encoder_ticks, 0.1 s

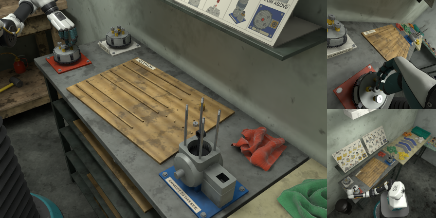R joints 42 -7 53 -39 -112 112, 525 -270 100, 0 1 -100, -44 -90 -1, 11, tips 14 34 124, 24 60 125, 5 58 124, -10 43 56, -22 42 51. Torso joints 449. Base. Camera -740 -844 759, 78 10 -61, 13 -99 0
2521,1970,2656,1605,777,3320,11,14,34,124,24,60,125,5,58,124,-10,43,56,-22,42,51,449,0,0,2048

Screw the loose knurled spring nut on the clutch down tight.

2452,1959,2783,1549,851,3117,15,14,31,124,24,63,125,6,60,124,-10,44,56,-21,41,51,449,0,0,2048
